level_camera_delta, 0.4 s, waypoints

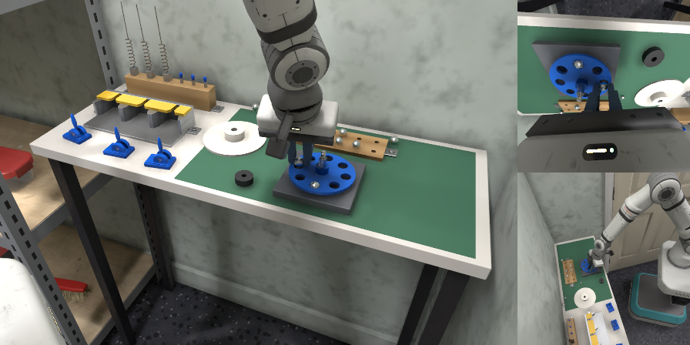R 61 386 554, 10 93 36, -96 0 26, 14. Camera 1192, -1 60 80, 100 2 0

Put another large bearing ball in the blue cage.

R500502500500500500486
